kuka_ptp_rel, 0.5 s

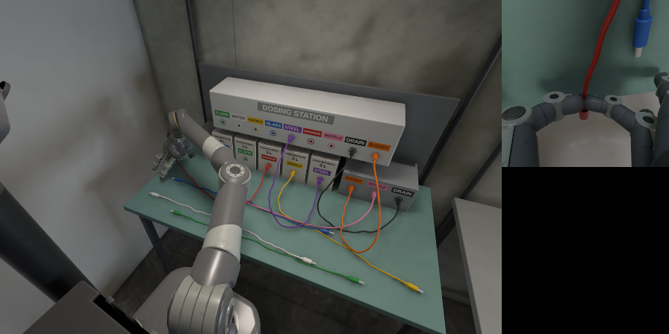R joints -17 89 99 56 -115 91 -126, 578 614 863, 1 37 -93, -99 14 4, 0, tips 0 -13 158, 30 100 175, 0 8 161, -30 94 177. Torso joints 677. Base. Camera -73 -213 1648, 65 40 -65, 50 -86 -2

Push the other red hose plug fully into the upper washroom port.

PTP_REL {A1 8.16, A2 -2.63, A3 4.75, A4 10.71, A5 -0.99, A6 2.32, A7 7.21}
GRIP(0.3)
SET_index({index_x 0.0, index_y -5.2, index_z 1.8})
SET_middle({middle_x 0.0, middle_y -0.9, middle_z -0.3})
SET_ring({ring_x 0.0, ring_y -0.5, ring_z -0.6})
SET_torso({t1 -3.8})
